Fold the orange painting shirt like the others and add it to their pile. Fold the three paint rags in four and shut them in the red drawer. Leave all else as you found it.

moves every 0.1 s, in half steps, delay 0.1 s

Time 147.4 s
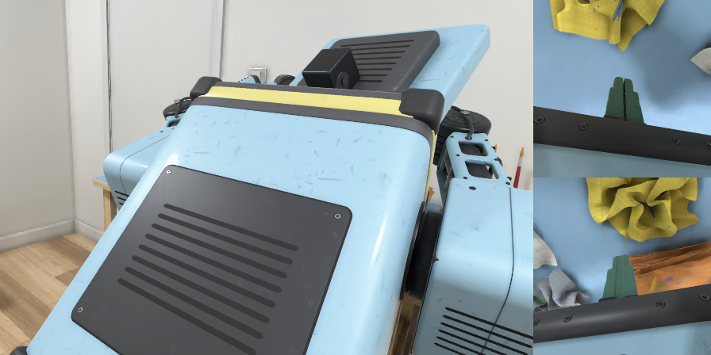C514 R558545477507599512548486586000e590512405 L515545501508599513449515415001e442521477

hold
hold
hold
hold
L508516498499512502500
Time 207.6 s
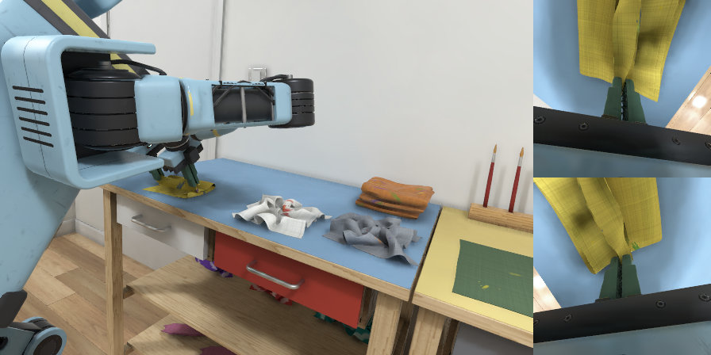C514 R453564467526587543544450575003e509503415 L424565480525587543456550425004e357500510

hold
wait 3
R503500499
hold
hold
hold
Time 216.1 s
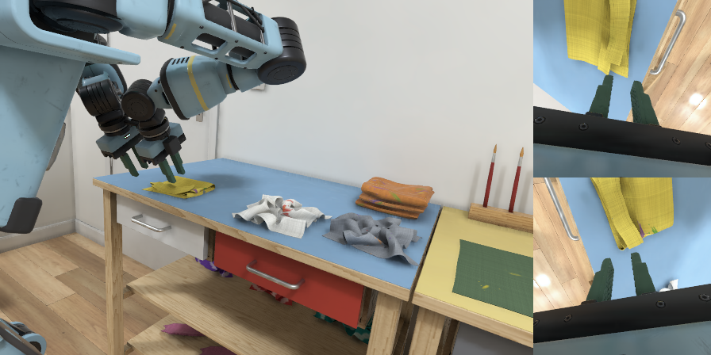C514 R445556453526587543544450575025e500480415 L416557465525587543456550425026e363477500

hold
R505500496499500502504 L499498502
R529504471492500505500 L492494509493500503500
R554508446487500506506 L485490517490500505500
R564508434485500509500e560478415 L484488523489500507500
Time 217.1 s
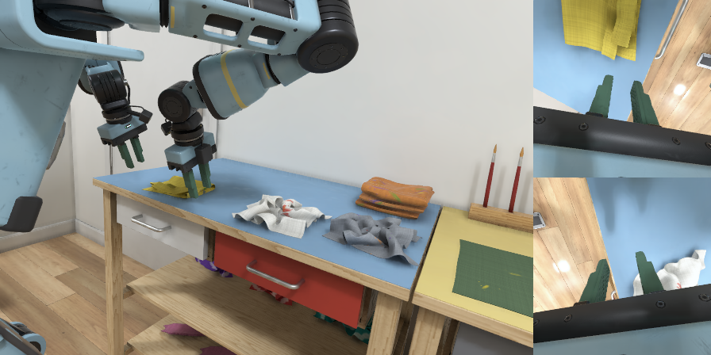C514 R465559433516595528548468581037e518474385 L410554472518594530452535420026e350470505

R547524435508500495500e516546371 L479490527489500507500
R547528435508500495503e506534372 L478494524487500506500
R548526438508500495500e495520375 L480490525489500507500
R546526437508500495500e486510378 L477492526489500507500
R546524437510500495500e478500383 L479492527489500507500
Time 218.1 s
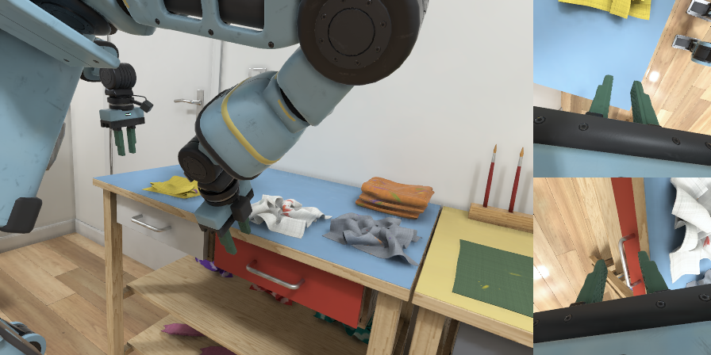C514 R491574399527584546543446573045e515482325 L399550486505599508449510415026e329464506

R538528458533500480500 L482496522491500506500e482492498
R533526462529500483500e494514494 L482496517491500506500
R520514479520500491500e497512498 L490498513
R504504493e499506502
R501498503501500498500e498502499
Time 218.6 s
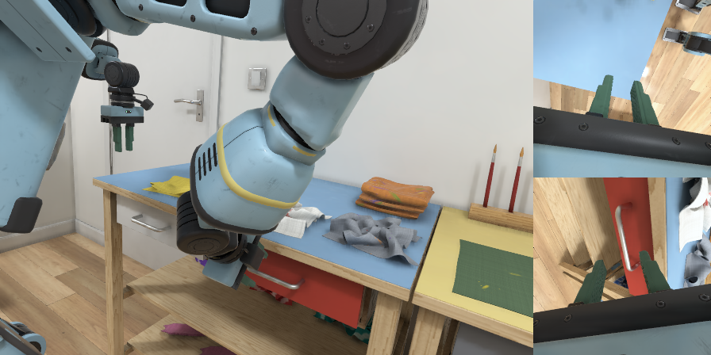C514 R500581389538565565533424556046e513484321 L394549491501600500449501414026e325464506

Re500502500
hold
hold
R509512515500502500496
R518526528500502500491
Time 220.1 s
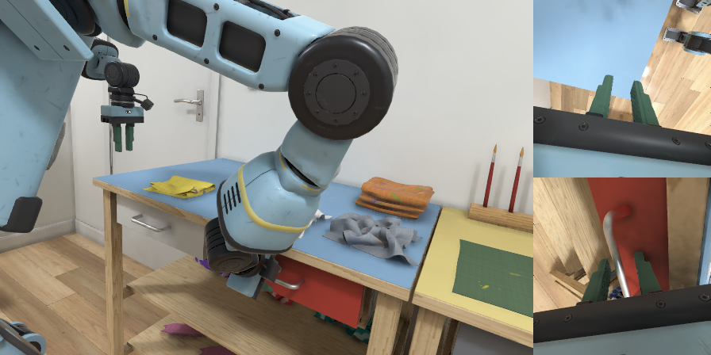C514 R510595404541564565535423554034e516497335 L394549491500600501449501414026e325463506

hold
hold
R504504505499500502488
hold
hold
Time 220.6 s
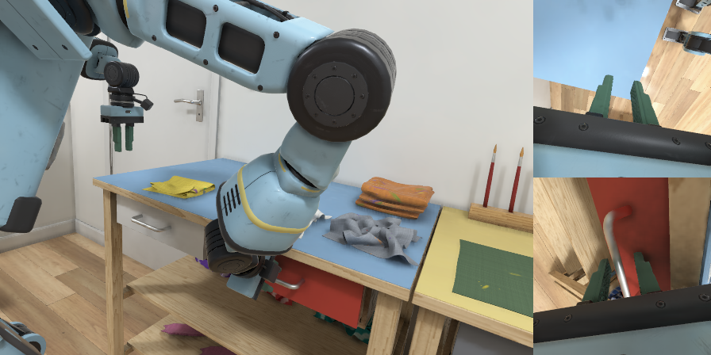C514 R510595405541564565535423554025e516497335 L394549491501600501449501414026e325463506

R500502500 L500500500
hold
hold
R500500500500500500490
R498500499
hold
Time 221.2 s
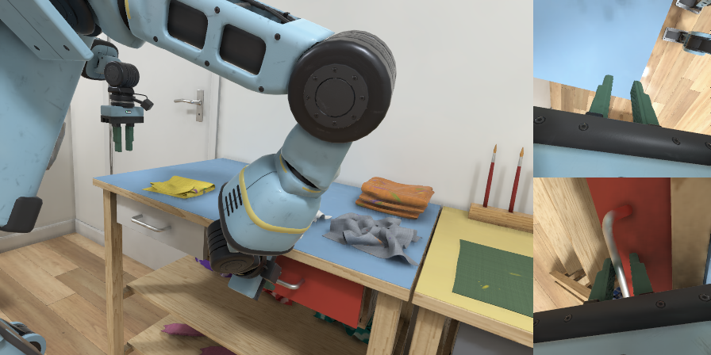C514 R510595405541564565535423554020e516497336 L394549491500600501449501414026e325463506

hold
R500498500500500500496
hold
R500498500
hold
R500498500500500500495
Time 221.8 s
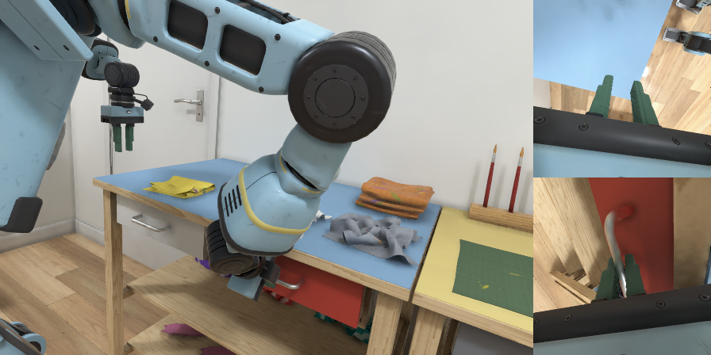C514 R510596405541564565534423554010e516497336 L394549491500600501449501414026e325463506

R498498499
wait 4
R497496498
hold
hold
R492496490
R487496483
R485496482
R485496479
R476496466
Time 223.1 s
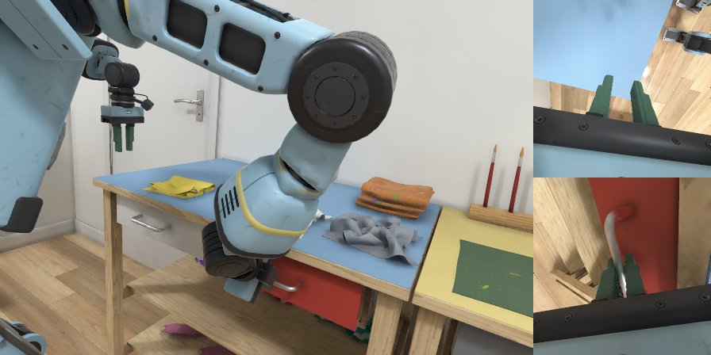C514 R508596402541564565534423554010e515497335 L394549491500600501449501414026e325463506

R467496454
R466496449
R466496449
R466496449
R466496449
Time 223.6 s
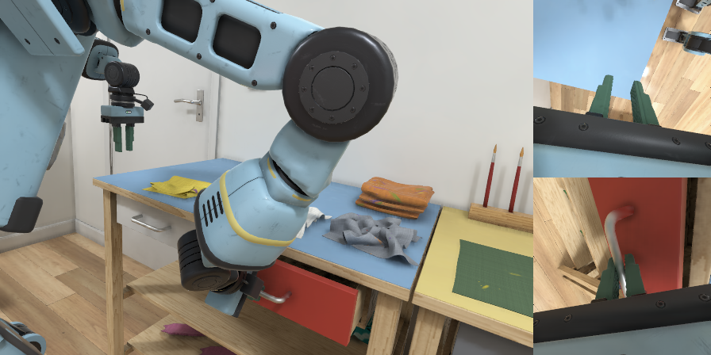C514 R501596391541564565534423554010e514497330 L394549491500600501449501414026e325463506

R466496449
R466496449
R467496447
R467496447
R467496447
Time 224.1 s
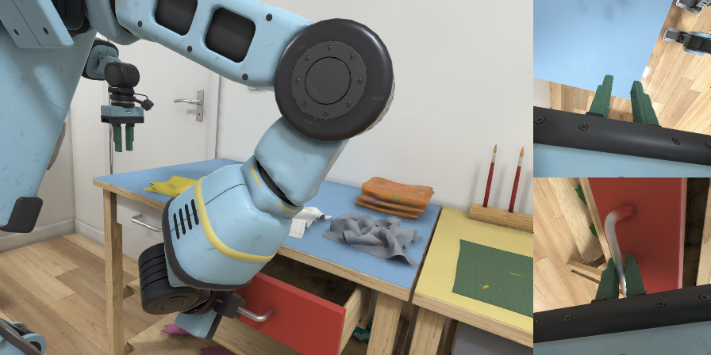C514 R492596378541564565534423554010e512498326 L394549491500600501449501414026e325463506

R469496451
R479496469e492500483
hold
hold
R499496497
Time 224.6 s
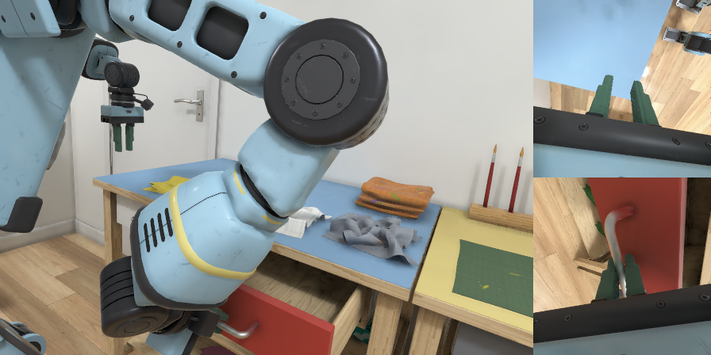C514 R486596368541564565534423554010e510500323 L394549491500600501449501414026e325463506

R498496496500502500505
R493496489
R488496481
R485496474
R485496474
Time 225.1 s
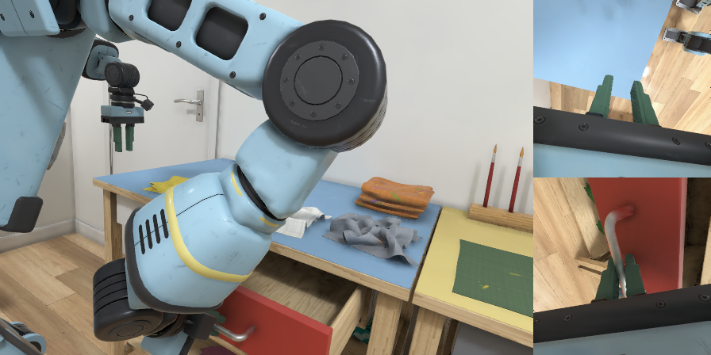C514 R485596366541564565534423554010e509500323 L394549491500600501449501414026e325463506

R485496474
R486496477
R486496477
R485496474
R485496474
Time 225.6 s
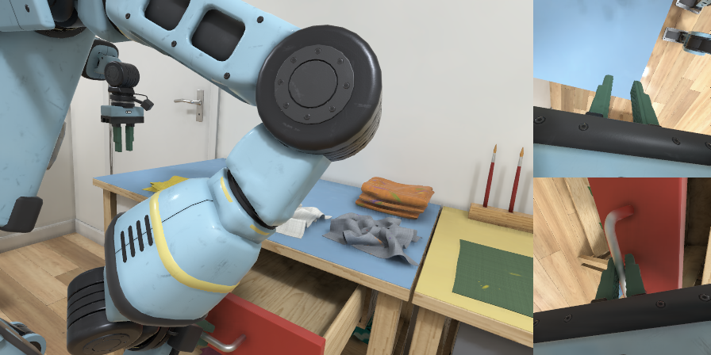C514 R481596361541564565534423554010e508502322 L394549491500600501449501414026e325463506

R485496474
R487496475
R487496475
R485496474
R485496474
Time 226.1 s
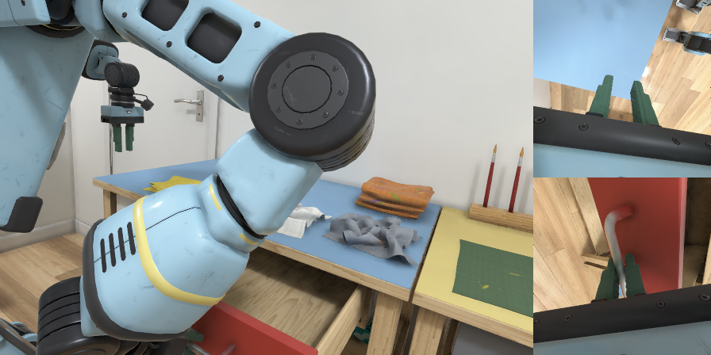C514 R478596355541564565534423554010e507504321 L394549491500600501449501414026e325463506

R485496474
R487496475
R492496483
hold
hold
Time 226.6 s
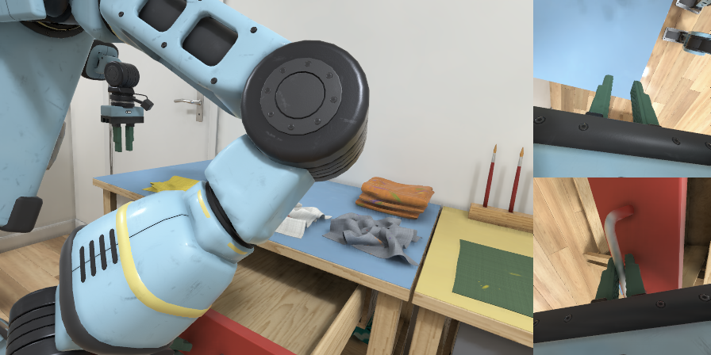C514 R475596351541564565534423554010e505505320 L394549491500600501449501414026e325463506

R500496496499502502510
R500496496499502502505
R498498496
hold
R500502500502500501515
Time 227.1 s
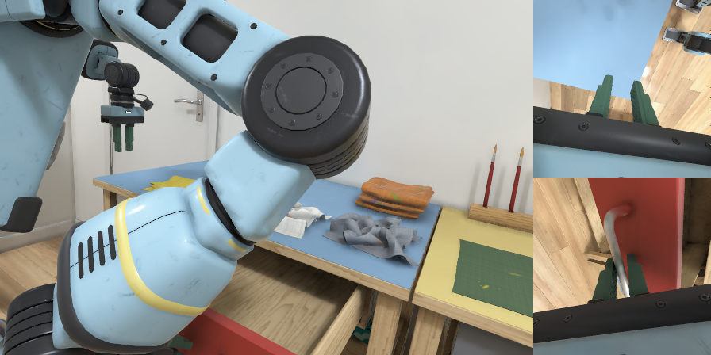C514 R475595350542565564535424554015e506505319 L394549491500600501449501414026e325463506

hold
R500500500
hold
R498498499
R494490491
R488480481
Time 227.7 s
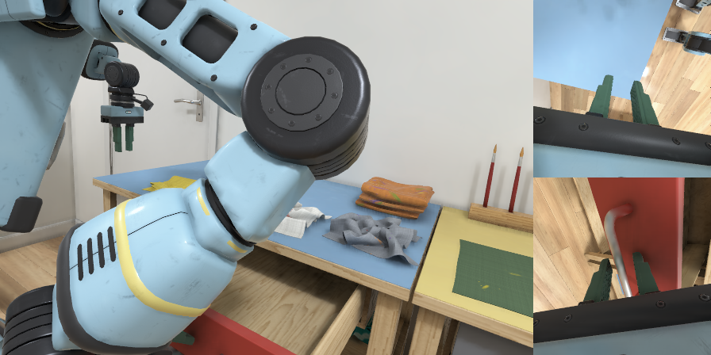C514 R474595350541564565535423554030e505505319 L394549491500600501449501414026e325463506

R486476477500500500503
R489476477497498501504
R510466480489496507500
R529456483478496512500
R538452484473496517500
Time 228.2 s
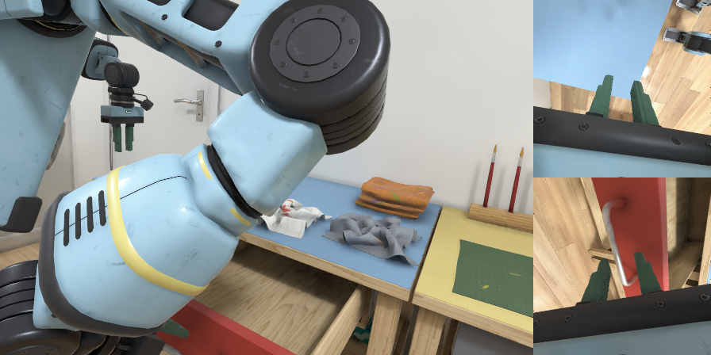C514 R474587344538570561537428559034e507498316 L394549491500600501449501414026e325463506

R540452489473496517503
R549456509473498517500
R557462530472498518500
R554464538473498517500
R548468537477500514500
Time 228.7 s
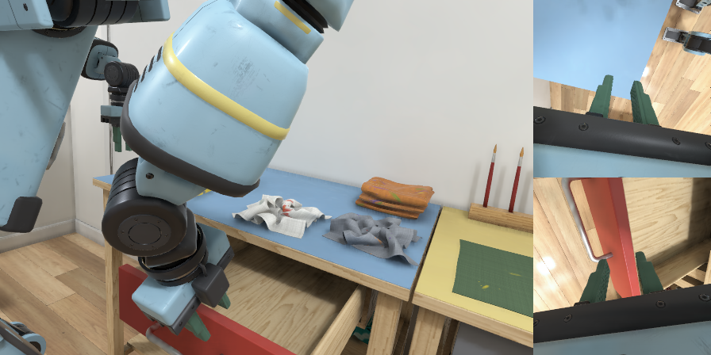C514 R487575346525588541545452576037e506461310 L394549491500600501449501414026e325463506

R544472532479500515500
R543472529480500513500
R542472528481500512500
R533474542482500510500
R516478566486500508500e527478566
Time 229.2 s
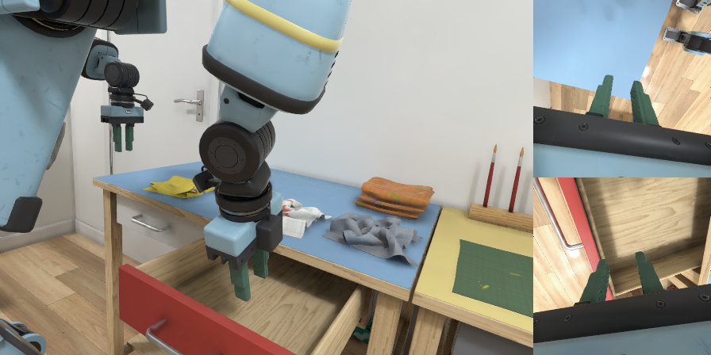C514 R499567355513597522549474583037e505443317 L394549491500600501449501414026e325463506

R501478583489500507500e524494552
R498476588490498505500e520504540
R499476589490498505500e518516528
R498478591490498505500e520540505
R499478586491498506500e519566488
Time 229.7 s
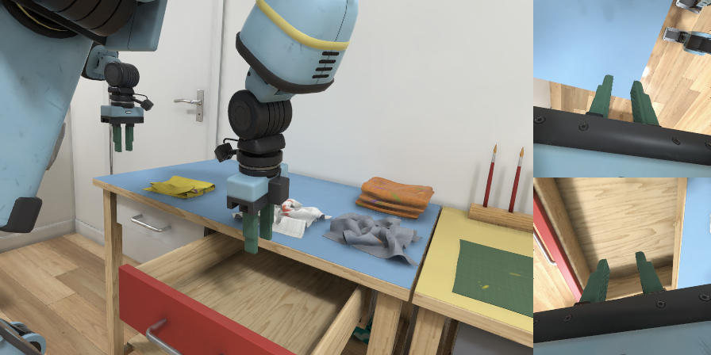C514 R499561378508599511549486586037e512442330 L394549491500600501449501414026e325464506

R497482562494500506500e513568480
R496490540495500504500e509566482
R500492535e505574477
R501490533497500501500e501594468
R504492528496500502500e489628460
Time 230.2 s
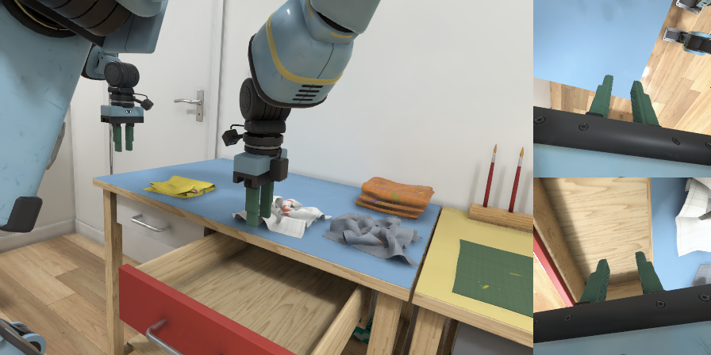C514 R499557392504600506548493587037e515460326 L394549491501600501449501414026e325463506

R502492532496500502500e478660470
R497490543496498502500e477664507
R495488553493498503500
R498486557493498503500
R485490566
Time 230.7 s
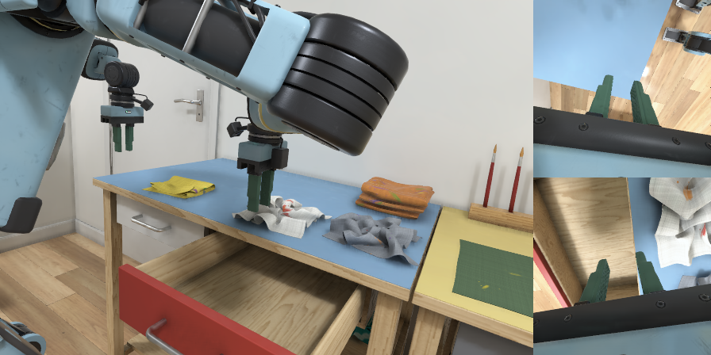C514 R498554403500600501548499588037e511499325 L394549490500600501449501414026e325464506

R465498580497498501500e498572599
R453500588498496499500e505544611
R452500593e510516610
R452502593501498498500e508502606
R452502590502496501500e504492604
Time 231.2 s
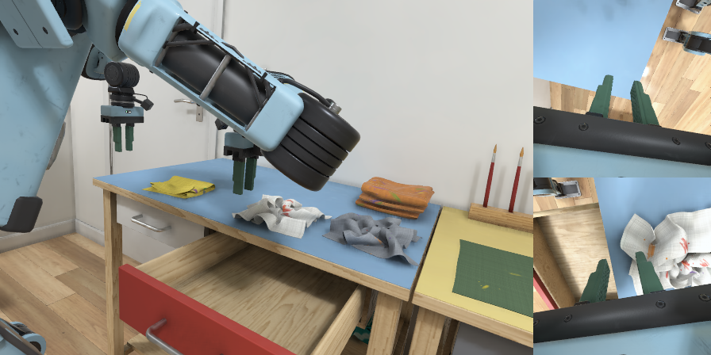C514 R488553426500600499546500589037e511514352 L394549491500600501449501414026e325463506

R453500588e503484603
R453500588500498500500e489492601
R452500590501498498500e477498599
R452502590502496501500e474490596
R453504591502496501500e468492593
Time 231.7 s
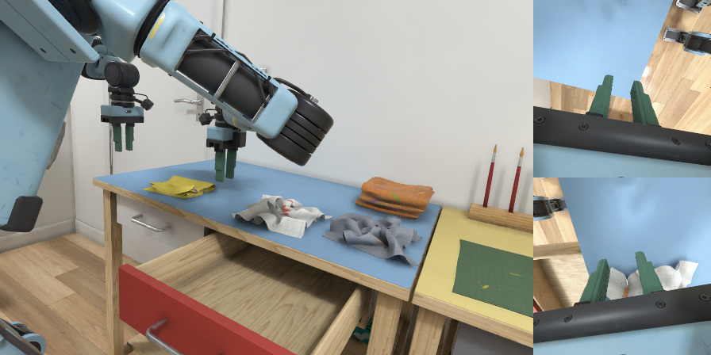C514 R475554451500600500544500590037e509512380 L394549491500600501449501414026e325463506

R454500589
R452504578
R451510564
R452516555
R455516554
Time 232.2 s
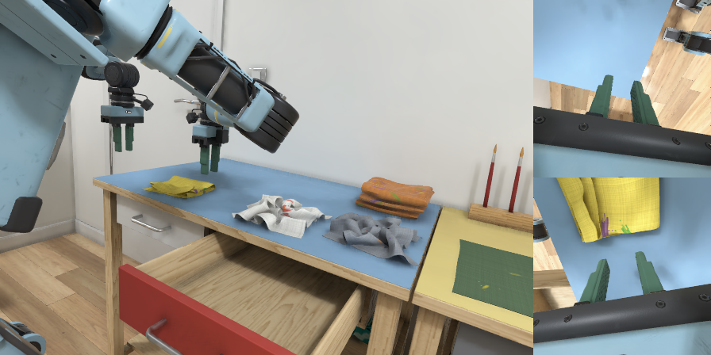C514 R462556472500600500542500591037e498512403 L394549491500600501449501414026e325463506

R453516553
R452514555
R452514555
R453516553
R468512537
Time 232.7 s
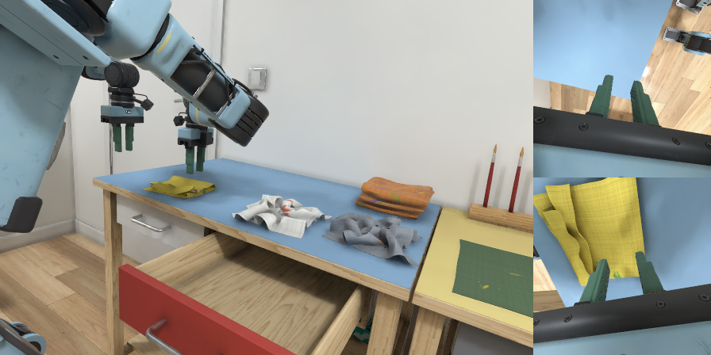C514 R449560487500600500543500590037e484512417 L394549491500600501449501414026e325463506

R486504515
hold
hold
hold
hold
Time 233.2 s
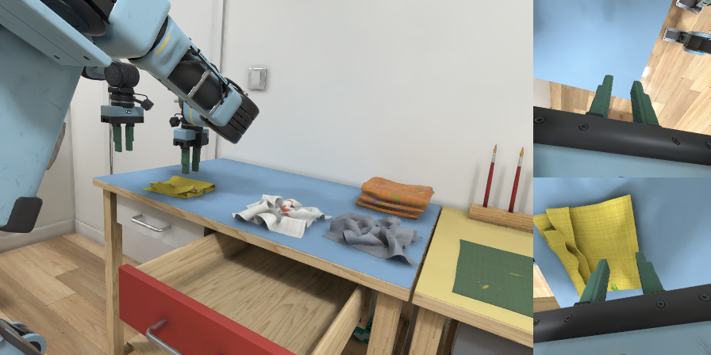C514 R446561490500600500542500591037e478511421 L394549491500600501449501414026e325463506

R502500501
R503502502
hold
hold
R501522498
R502540497
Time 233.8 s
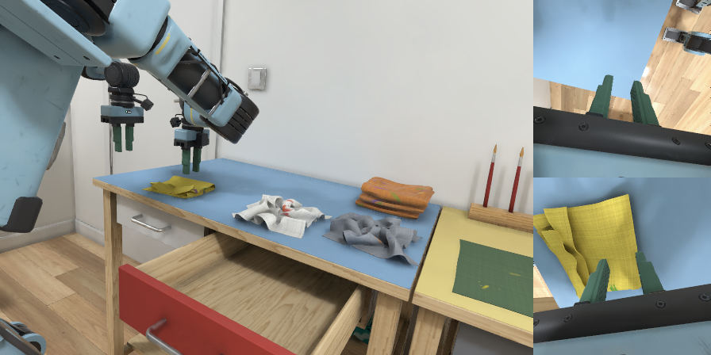C514 R446561490500600500543500591037e478511421 L394549491500600501449501414026e325463506

R502538497
R502524501
R500522500
R500520500
R500512500
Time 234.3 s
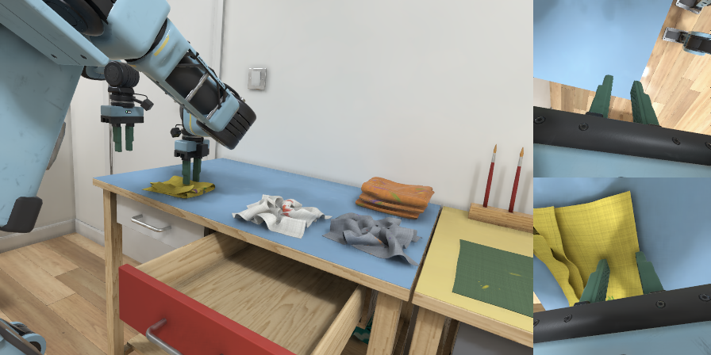C514 R447570490500600500542500591037e477514419 L394549491500600501449501414026e325463506

hold
hold
R498500499500498500494
R499500497500498500490
R499500494
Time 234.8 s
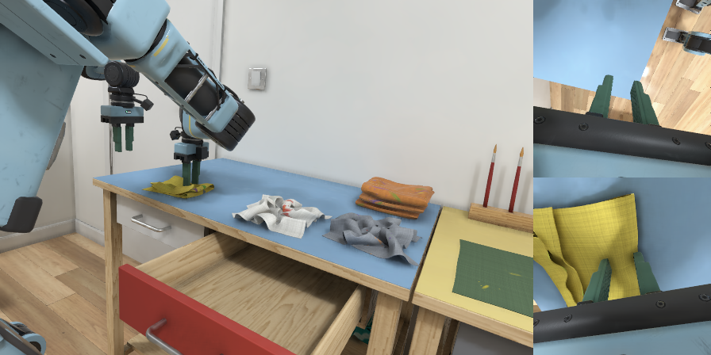C514 R446571490500600500542500591027e477515419 L394549491500600501449501414026e325463506

R499502494500500500495
R498502496
R498500496500502500494
hold
R499502497500500500496
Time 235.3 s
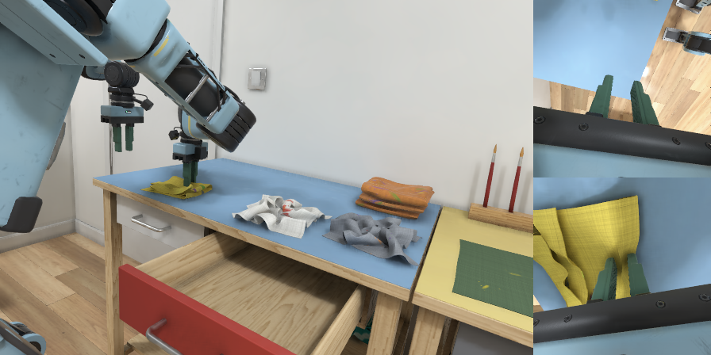C514 R446571489500600500542500591016e477515419 L394549491500600501449501414026e325463506

R499502494
R499502494500500500494
R499502494498500499494
R496502495
R498500496500500500495
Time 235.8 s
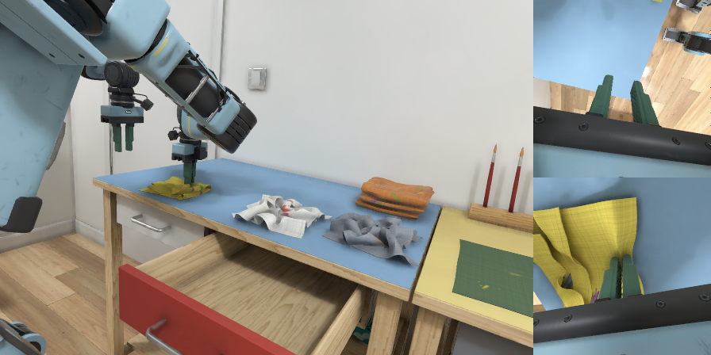C514 R446571488500600500542500591004e478516418 L394549491500600501449501414026e325463506

hold
R500502500
hold
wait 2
R501502503499500502510
R502502504499500502515
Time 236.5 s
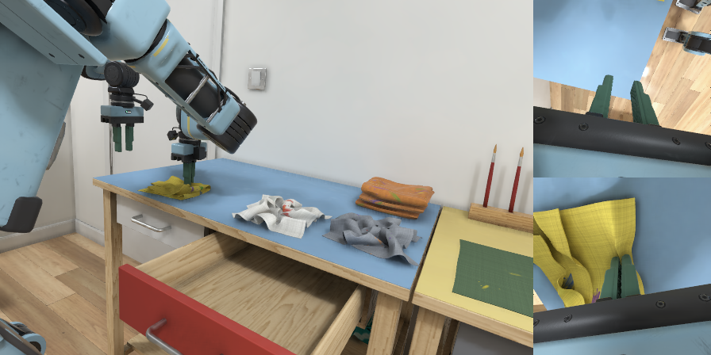C514 R445571487500600500542500591002e478516418 L394549491500600501449501414026e325463506

R503500507
R503502507500500500508
R503502507
R503500507501500498509
R503500507
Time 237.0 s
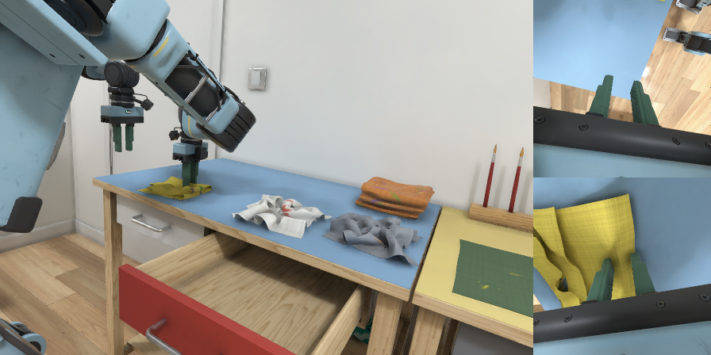C514 R446571489500600500542500591032e477516419 L394549491500600501449501414026e325463506

R503500507500500500508
R503500507
R501500506
R502504504
R501506503
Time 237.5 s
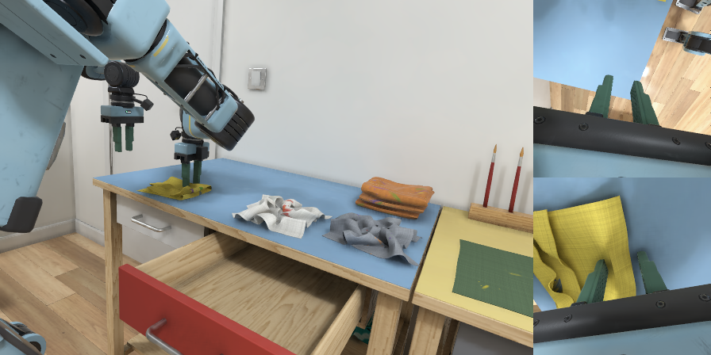C514 R447571490500600500542500591042e476515420 L394549491500600501449501414026e325463506

hold
hold
R498504499500500500495
R499504497500500500491
R499504494
R499504494503500499492
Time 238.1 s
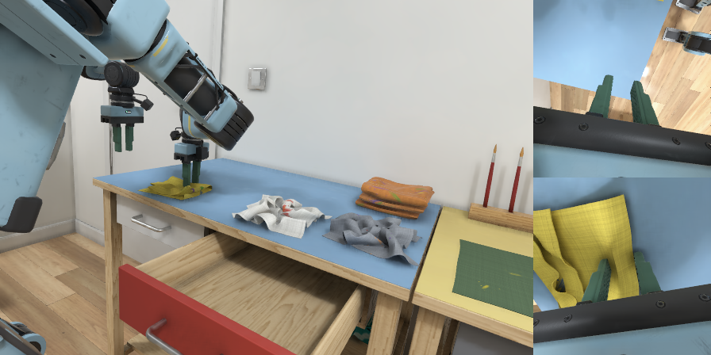C514 R446572490500600499542501591033e476515420 L394549491500600501449501414026e325463506

R499504494
R499506494500500500497
R499506494
R499504494500500500494
R497506493
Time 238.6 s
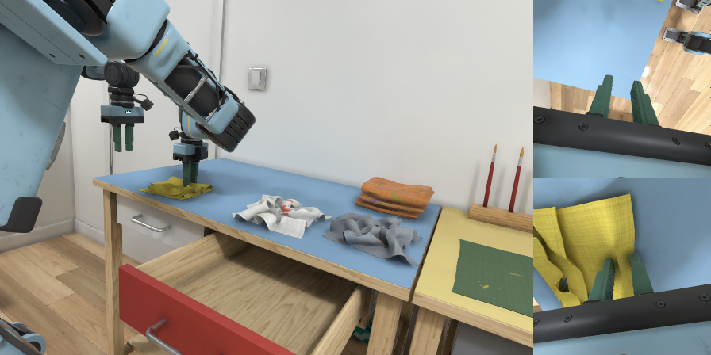C514 R446572489500600500542500591022e477516419 L394549491500600501449501414026e325463506

R497506493500500500496
R498506492
R498506492498500499493
R498506492498500499494
R496506491499500502495
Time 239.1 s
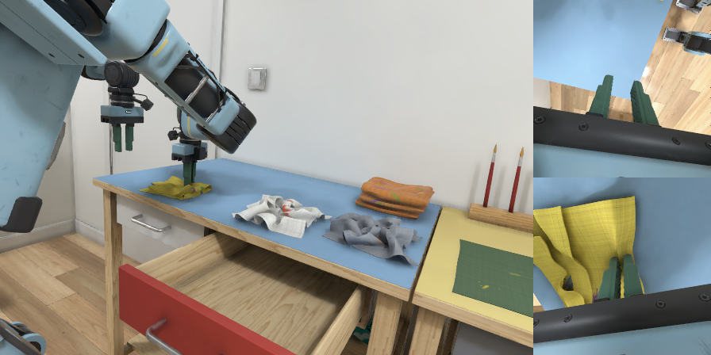C514 R445571488500600501542499591003e478516418 L394549491500600501449501414026e325463506

R498506492e507498497
hold
R499506497498500499500
hold
hold
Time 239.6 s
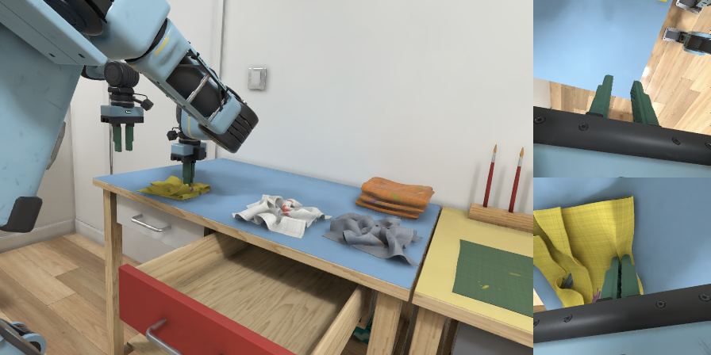C514 R445571487500600500542500591002e478516418 L394549491500600501449501414026e325463506

R499496497
R500488496
R499482497
R499478497
R499474497
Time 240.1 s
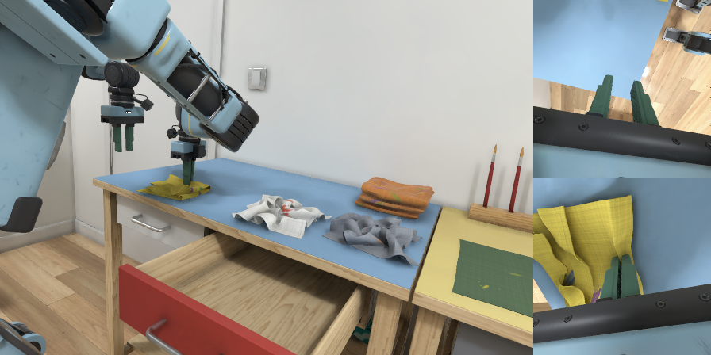C514 R445569486500600500542500591002e479515418 L394549491500600501449501414026e325463506

R499470494
R497466493
R499466494
R500468493
R498470492
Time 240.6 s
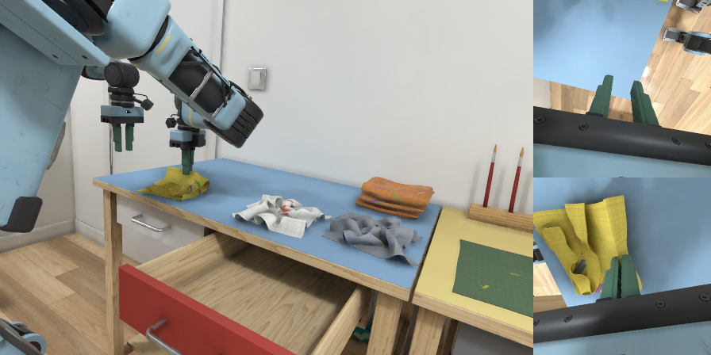C514 R444561485500600500542500591002e481513418 L394549491501600501449501414026e325463506

R498482496
hold
R500500500
hold
hold
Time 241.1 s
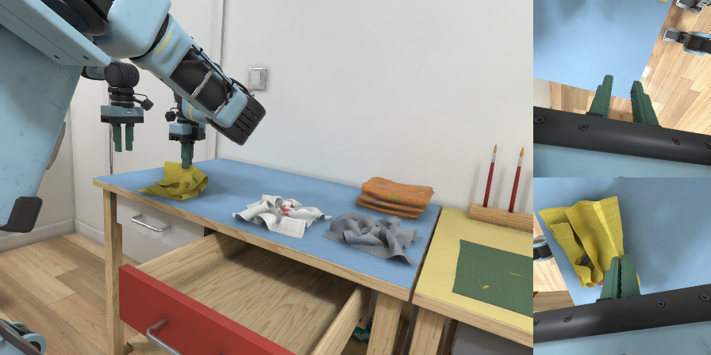C514 R444557484500600500542500591002e482511418 L394549491500600501449501414026e325463506

hold
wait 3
R501516506
R504532512
R505538515
R505536515
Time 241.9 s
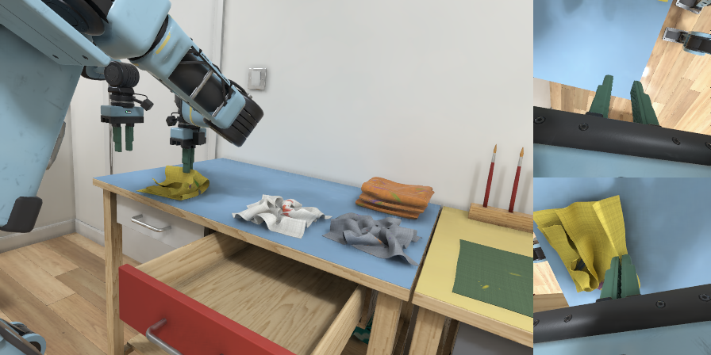C514 R445561486500600500542500591002e481512418 L394549491500600501449501414026e325463506

R507532516
R509528520
R511526521
R511524521
R507518519
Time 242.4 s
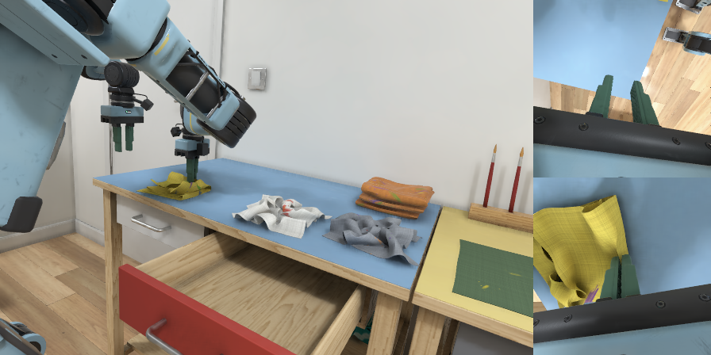C514 R447569491500600500542500591002e477513420 L394549491500600501449501414026e325463506

R507510516500500500510
R508506514500500500507
R504502512502500501510
R504500509
R505500508501500498516
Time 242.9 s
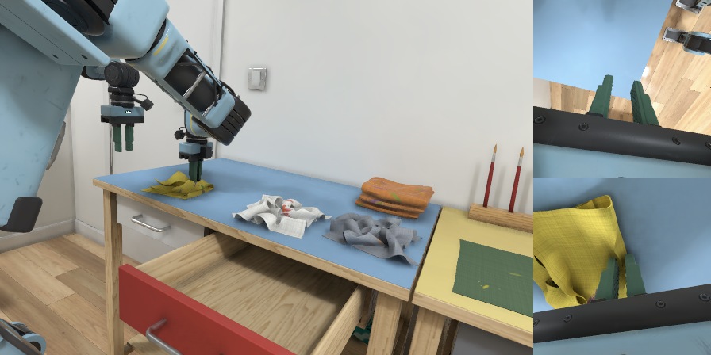C514 R449571495499600500542500591017e474513422 L394549491500600501449501414026e325463506

R504500509
R504500509500500500509
R504500509
R505498508
R504480505
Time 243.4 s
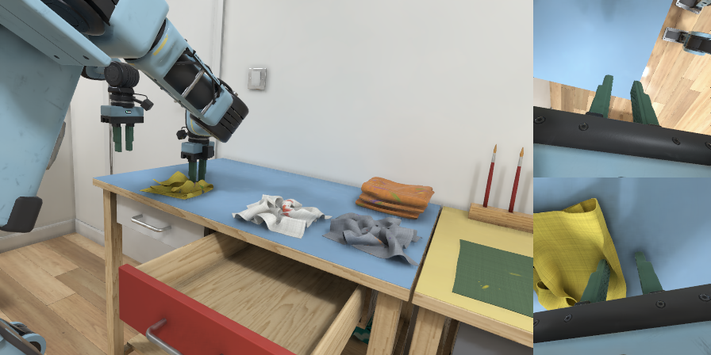C514 R450571497500600500542500591036e473511424 L394549491500600501449501414026e325463506

R501464503500500500504
R500456500
R500458500
R500472500
hold
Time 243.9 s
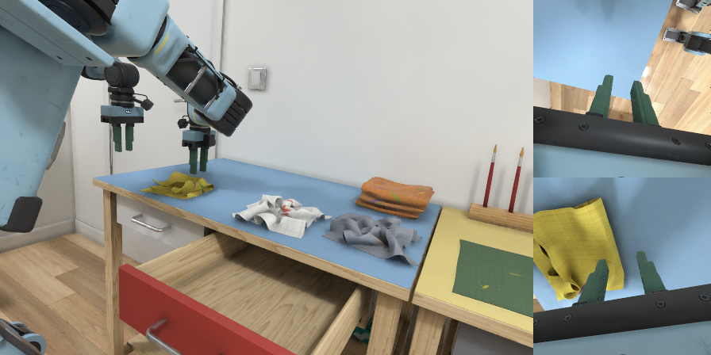C514 R450562498500600500542500591040e475508425 L394549491500600501449501414026e325463506

hold
hold
R511500479500500500503 L529516487499500502494
R523498458500500500504 L559534473499500502488
R530498451e550510460 L572540467
R528496451 L571538469501500498495
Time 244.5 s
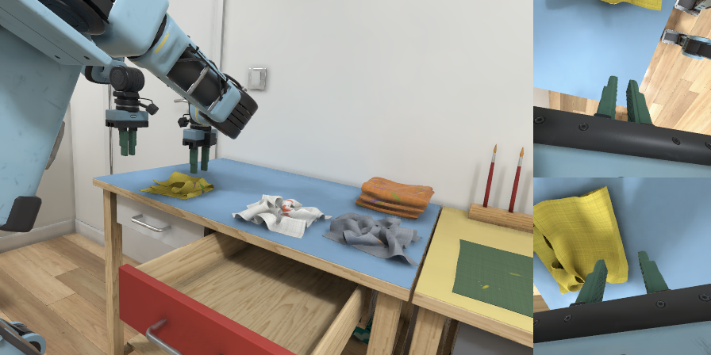C514 R452561493500600500542500591044e479510421 L400553488500600500449500414014e333466506

R525498452 L568540469
R523498455 L562536472e574526487
R515498472 L541522483
R505500491500500500503
hold
